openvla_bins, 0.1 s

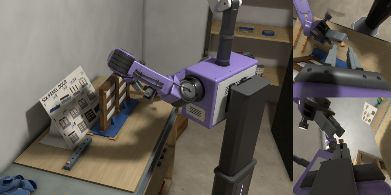R 4 -24 1805, -23 12 -97, -43 88 21, 7. L -37 -50 1779, 45 65 61, -6 70 -71, 30. Base. Camera 1924, 3 -87 -49

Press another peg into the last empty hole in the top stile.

128 128 128 128 128 128 0 130 130 130 128 128 128 83 128 128 128
